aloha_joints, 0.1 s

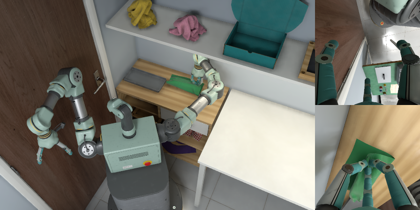R joints 96 61 -96 70 -122 110 13, 522 -513 53, -1 1 -100, -77 64 1, 2, tips 0 -7 148, 8 6 148, -8 6 148. L joints 141 -1 33 129 -10 105 61, 16 369 345, 3 6 -100, -37 -93 -7, 142, tips 0 82 147, 71 -41 147, -71 -41 147. Torso joints 246. Base. Camera -791 -39 1579, 61 -9 -79, -20 -98 -5
[2.460, -0.019, 0.573, 2.247, -0.168, 1.824, 1.066, 1.00, 0.000, 0.082, 0.147, 0.071, -0.041, 0.147, -0.071, -0.041, 0.147, 1.671, 1.071, -1.671, 1.219, -2.138, 1.921, 0.220, 0.01, 0.000, -0.007, 0.148, 0.008, 0.006, 0.148, -0.008, 0.006, 0.148, 0.246, 0.000, 0.000, 0.000]

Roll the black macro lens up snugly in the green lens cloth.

[2.460, -0.019, 0.573, 2.248, -0.167, 1.823, 1.066, 1.00, 0.000, 0.082, 0.147, 0.071, -0.041, 0.147, -0.071, -0.041, 0.147, 1.669, 1.069, -1.671, 1.213, -2.137, 1.916, 0.213, 0.03, 0.000, 0.008, 0.140, -0.009, -0.006, 0.137, 0.010, -0.005, 0.137, 0.246, 0.000, 0.000, 0.000]
